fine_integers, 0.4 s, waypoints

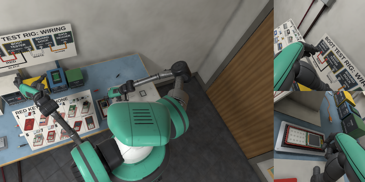R 412 -139 34, 1 1 -100, 59 80 2, 29, tips 15 16 107, 16 78 108, 6 43 74, -10 40 66, -21 39 60. L 541 239 459, 86 -44 -27, -47 -88 -4, 96, tips 15 12 123, 21 -106 124, 4 -106 125, -13 -107 122, -28 -104 102. Base. Camera -147 215 1326, 36 -36 -86, -56 -82 11
41231,-13900,3414,9793,29802,262,2910,1549,1636,10723,1599,7763,10757,602,4329,7421,-968,4043,6607,-2098,3885,5990,54117,23934,45950,22334,-5877,17180,9600,1507,1197,12309,2112,-10564,12424,398,-10618,12530,-1256,-10691,12154,-2814,-10438,10222,0,0,0

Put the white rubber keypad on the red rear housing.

35711,-21388,3484,16378,26792,-16,2929,1631,1570,10674,1549,7832,10768,574,4344,7394,-972,4051,6610,-2073,3876,5990,54071,23901,45991,22343,-5875,17186,9600,1505,1195,12310,2112,-10562,12425,398,-10616,12531,-1257,-10692,12153,-2815,-10436,10223,4,-3,2
